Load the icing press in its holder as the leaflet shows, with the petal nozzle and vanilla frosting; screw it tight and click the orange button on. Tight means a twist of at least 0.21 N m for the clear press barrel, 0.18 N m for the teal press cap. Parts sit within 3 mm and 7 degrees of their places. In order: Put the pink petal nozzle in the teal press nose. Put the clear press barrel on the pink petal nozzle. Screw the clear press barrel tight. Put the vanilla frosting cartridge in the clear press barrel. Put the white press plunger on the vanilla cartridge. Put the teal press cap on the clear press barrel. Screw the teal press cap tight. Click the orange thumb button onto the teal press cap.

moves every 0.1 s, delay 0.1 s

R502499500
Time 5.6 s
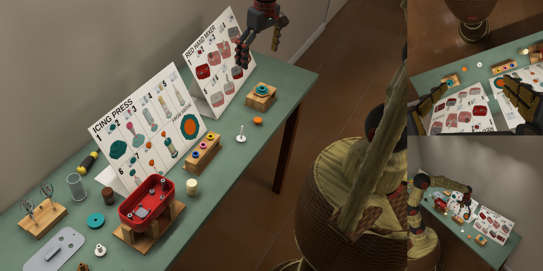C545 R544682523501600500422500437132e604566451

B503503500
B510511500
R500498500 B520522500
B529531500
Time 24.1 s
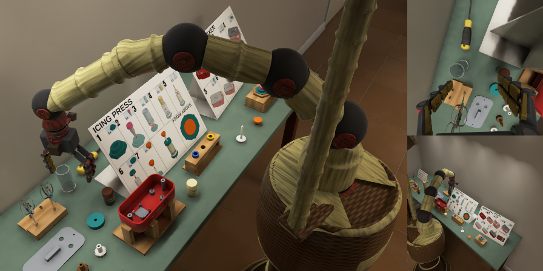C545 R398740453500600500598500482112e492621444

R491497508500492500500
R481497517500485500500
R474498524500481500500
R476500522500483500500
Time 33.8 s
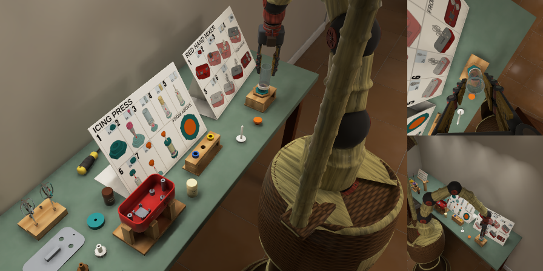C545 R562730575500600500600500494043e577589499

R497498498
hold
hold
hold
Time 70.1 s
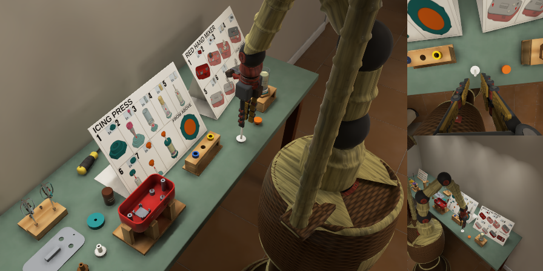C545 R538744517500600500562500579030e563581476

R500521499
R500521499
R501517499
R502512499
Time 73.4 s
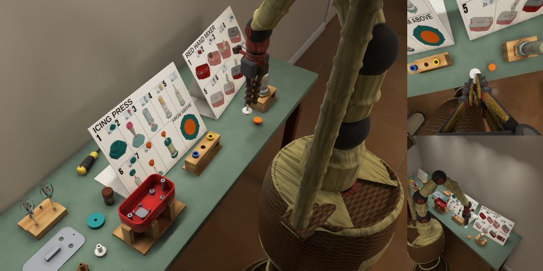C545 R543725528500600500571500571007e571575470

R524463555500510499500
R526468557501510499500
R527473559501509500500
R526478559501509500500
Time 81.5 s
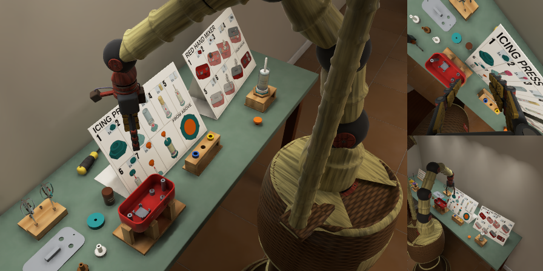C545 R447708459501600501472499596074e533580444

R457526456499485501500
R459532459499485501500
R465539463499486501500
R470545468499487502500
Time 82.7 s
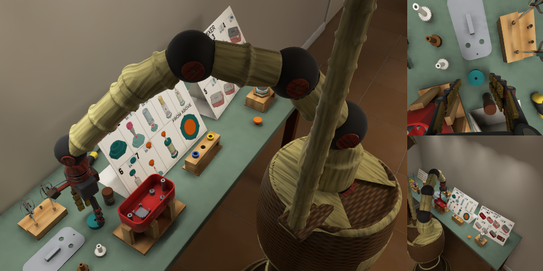C545 R416758428501600500431500572074e496618431

R501499500
hold
hold
hold
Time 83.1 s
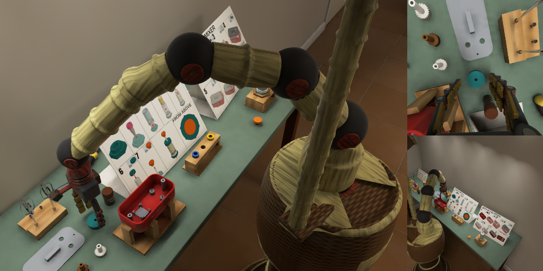C545 R416759428500600500431500572074e495619431

hold
R502498501
hold
R502498501
hold
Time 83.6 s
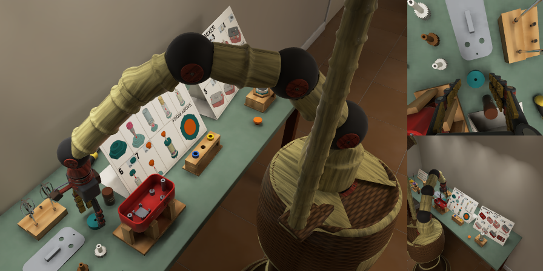C545 R416759428500600500431500572074e495619431

R502498500
hold
R502500500
R502505501
R502510501
R502513501
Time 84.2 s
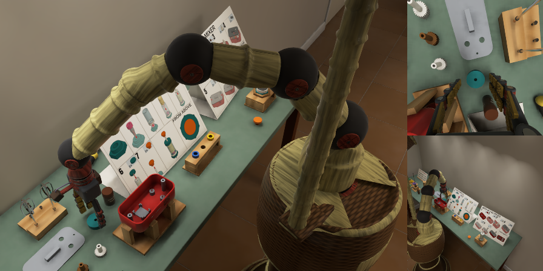C545 R416761428500600500431500572074e495620432

R501512501
R502510500
R502506500
hold
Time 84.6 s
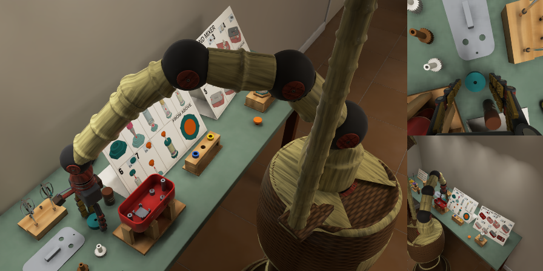C545 R416766429500600500431500572074e493624432

hold
R501498500500500500473
R501498500
hold
hold
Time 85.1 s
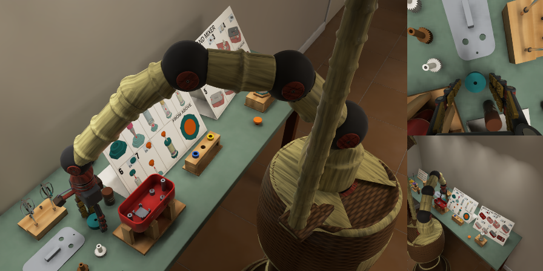C545 R416767429500600500431500572074e493624432

hold
hold
hold
hold
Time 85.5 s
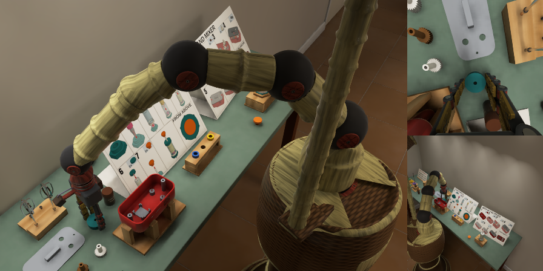C545 R416767429500600500431500572053e493624432

R502498500500500500492
hold
hold
hold
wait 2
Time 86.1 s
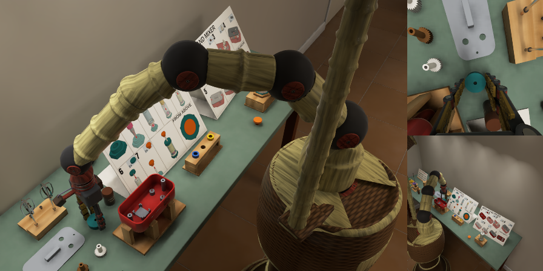C545 R416767429500600500431500572052e493624432

hold
R501484500500497500500
R502468501500493500500
R504448504500486501500
R510439507501480500500
R514435513501476500500
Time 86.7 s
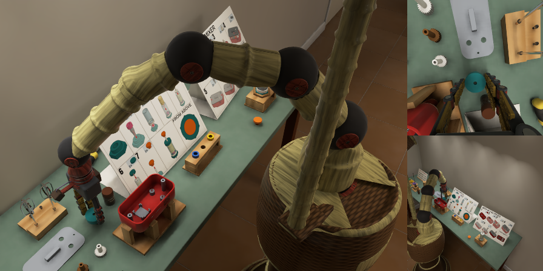C545 R417757429500600500424500565052e497617432

R519439518500475499500
R525445525500472499500
R530449531500470499500
R536454537501467499500
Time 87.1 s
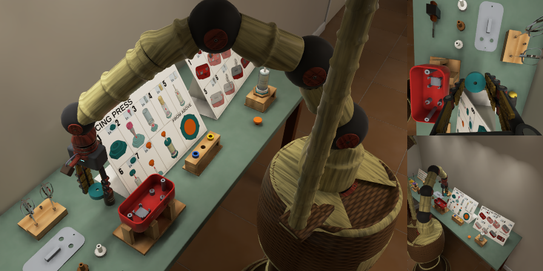C545 R423733436499600500406499535052e509600436

R540459540501465499500
R543466543501464499500
R545471545501463499500
R547477547501462499500
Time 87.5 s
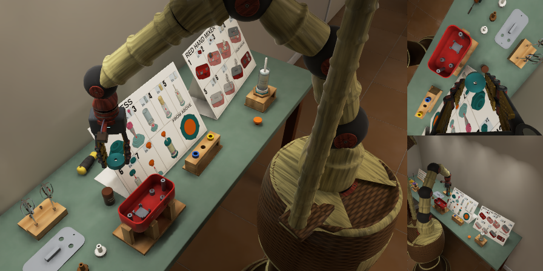C545 R438717451499600500401499489052e525586442

R548481549501460499500
R549485550501459499500
R549488550501459499500
R549491550502459499500
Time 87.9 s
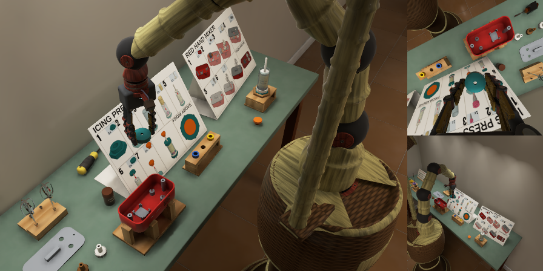C545 R457710469499600499420498439052e540578448

R549493550502459499500
R550495550502458499500
R550496550501458499500
R550496550501458499500
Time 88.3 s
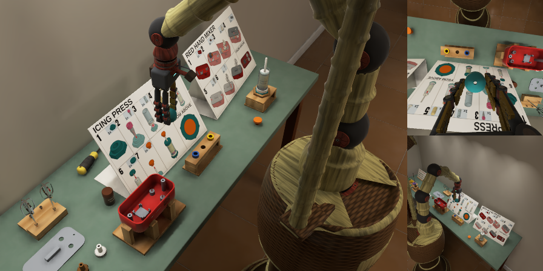C545 R476707489499600499465499406052e552574453

R550496551502459499500
R550496551502460499500
R550497550502460499500
R550496551501461499500
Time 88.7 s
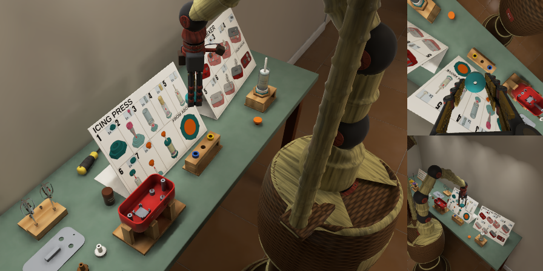C545 R495706508499600499521499402052e561572457

R550497551501462499500
R550497551501463499500
R550497550502464499500
R550497550502466499500
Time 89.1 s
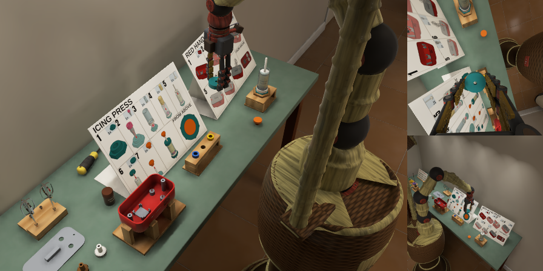C545 R514705528499600498567499426052e567572463

R551498550502468499500
R551498551501470499500
R550499551501471499500
R550499551501473499500
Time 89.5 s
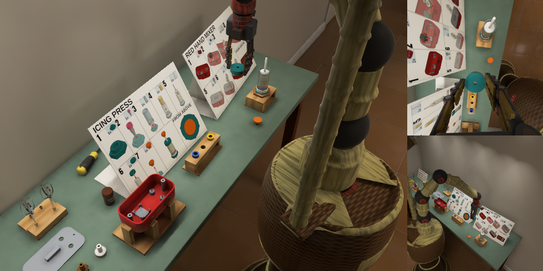C545 R534705547499600499593500463052e571573471

R550501550501477499500
R548502547501485499500
R543504542
R531507530
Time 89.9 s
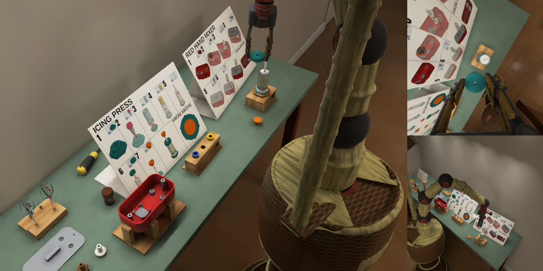C545 R553705567499600499600501493052e576577483

R518509517
R507506506
hold
hold
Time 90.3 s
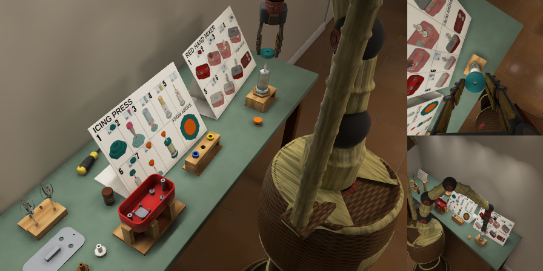C545 R562709576500600499600500494052e578581490

hold
hold
Re499498505
hold
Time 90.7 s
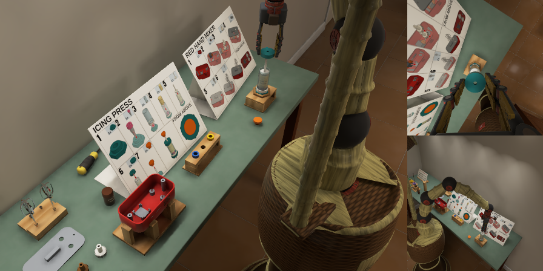C545 R562709576500600500600500494052e578581490

hold
R500505498
R500510498
R500512498
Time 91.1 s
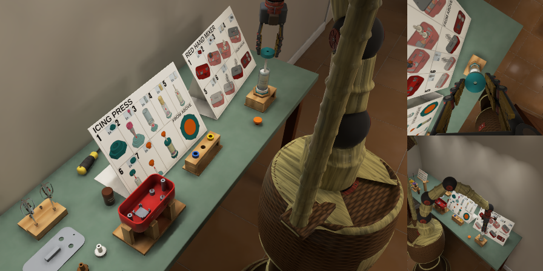C545 R562709576500600500600500494052e578580490

R500508499
R500506498
R500504498
R500503498
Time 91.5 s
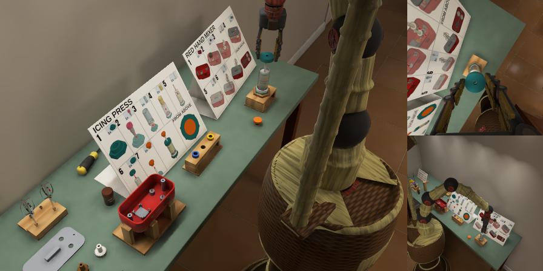C545 R562714576500600499600500494052e578582493

R500503499
hold
hold
hold
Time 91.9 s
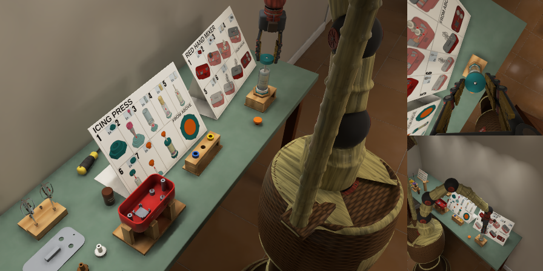C545 R562716576500600499600500494052e578583494

hold
hold
R499498498
R499498497
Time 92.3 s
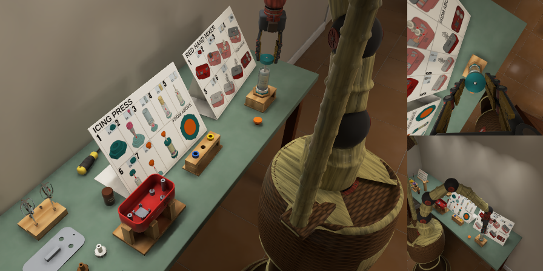C545 R562716576500600499600500494052e578583493

R499498497
R499498497
hold
hold
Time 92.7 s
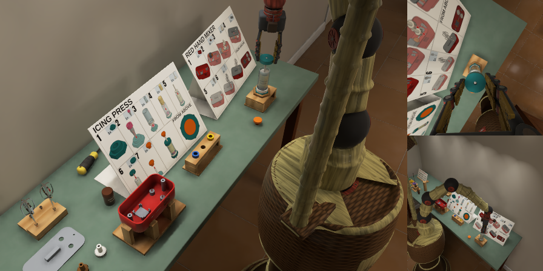C545 R561716575500600499600500494052e577583493

hold
R500505498
R500513498
R500519498
R500520499
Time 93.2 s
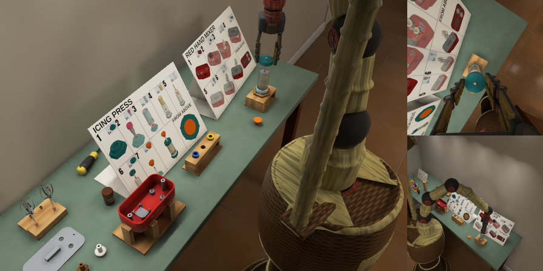C545 R561718575500600499600500494052e577584494

R500516499501500500500
R500512498
R500507498
R500505498
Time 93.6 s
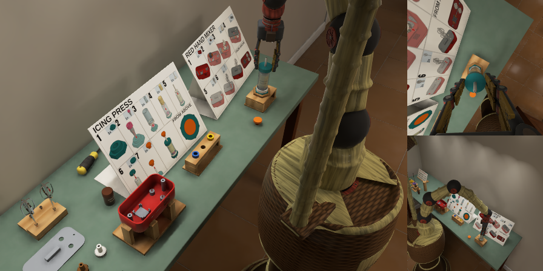C545 R561726575500600500600500494052e576587498

R500502498
hold
hold
R500502498499525500500
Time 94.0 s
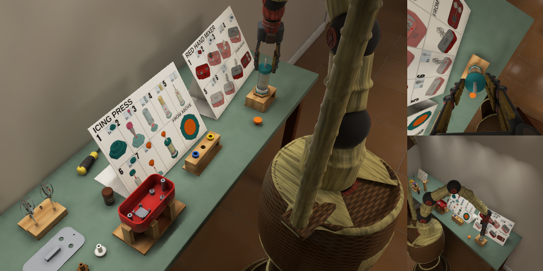C545 R561726575500600500600500494052e576587498

R500503498499550500500
R500502498500564500500
R500500498500565501500
R500500497500565501500
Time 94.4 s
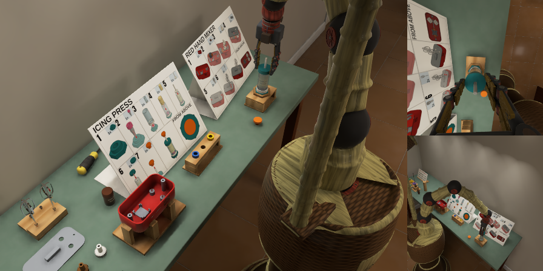C545 R561727575500600500583499444052e576587499

R500500498500565501500
R500500498500565500500
R500500498500566500500
R500500498500566501500
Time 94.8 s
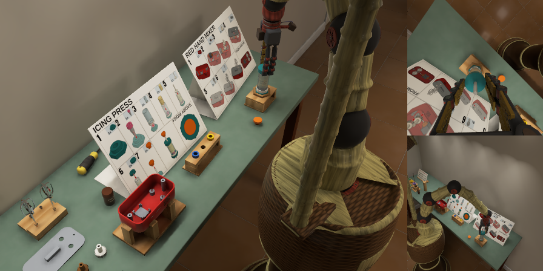C545 R561727575500600500508500400052e576588499

R500500498500565501500
R500500498500565501500
R500500498500565500500
R499500497500565500500
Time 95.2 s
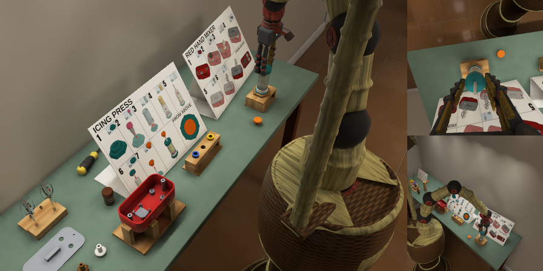C545 R561727575500600500427500431052e576588498

R499500497500565501500
R500500498500566501500
R500500498500566501500
R500500498500565501500
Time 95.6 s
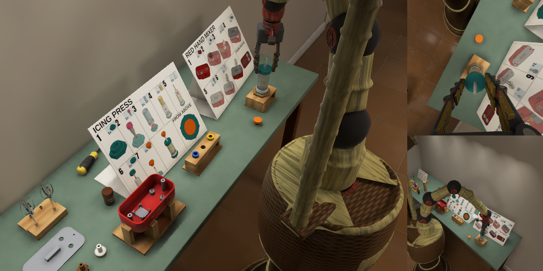C545 R561727575500600500401500514052e576587498

R499500498500565501500
R500500498500565501500
R500500498500566501500
R500500498500566501500
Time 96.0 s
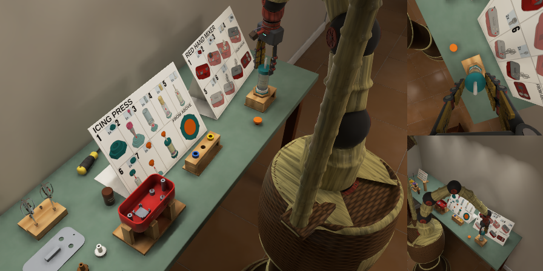C545 R561728575500600500439500579052e576588498

R500500498500565501500
R500500498500565500500
R500500498500565500500
R500500498500566500500
